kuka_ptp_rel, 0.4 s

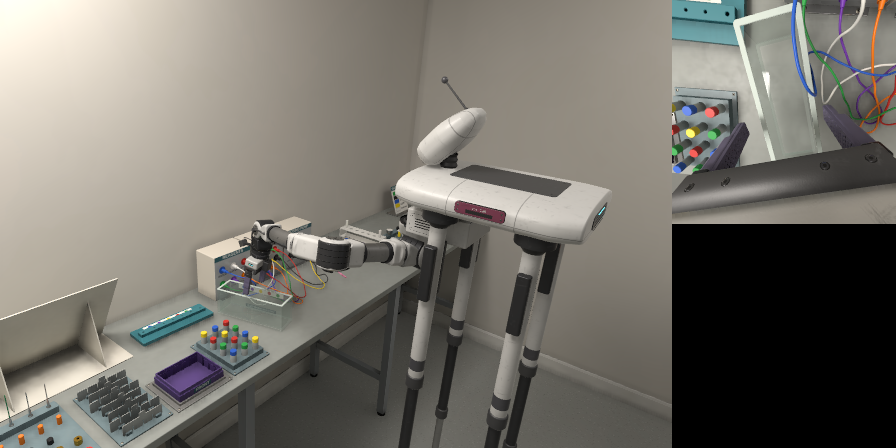R joints -80 102 96 99 86 74 145, 724 276 139, 17 6 -98, 27 -96 -1, 100. Torso joints 674. Base. Camera -398 1359 966, 55 -76 -35, -80 -60 6

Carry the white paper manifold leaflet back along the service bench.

PTP_REL {A1 -1.49, A2 2.77, A3 -3.53, A4 0.04, A5 -3.47, A6 2.87, A7 1.30}
